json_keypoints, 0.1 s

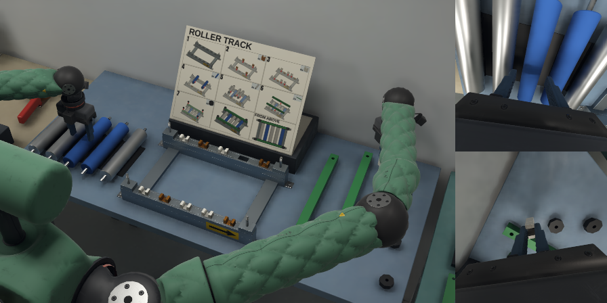R 961 -547 67, 0 0 -100, -65 -76 0, 15. L 651 342 72, 0 0 -100, 1 -100 0, 57. Base. Camera -389 -682 1322, 65 32 -69, 43 -90 -1
{"right": {"points": [961.0, -547.3, 186.9, 972.9, -534.1, 66.9, 950.0, -560.6, 66.9]}, "left": {"points": [651.2, 342.4, 192.3, 651.0, 303.8, 72.4, 650.4, 380.7, 72.3]}, "base": [0.0, 0.0, 0.000]}

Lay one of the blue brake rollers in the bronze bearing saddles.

{"right": {"points": [920.0, -520.4, 207.0, 927.6, -513.6, 87.0, 913.1, -527.4, 87.0]}, "left": {"points": [666.1, 340.7, 166.6, 666.2, 302.1, 46.7, 665.7, 379.0, 46.6]}, "base": [0.0, 0.1, 0.001]}
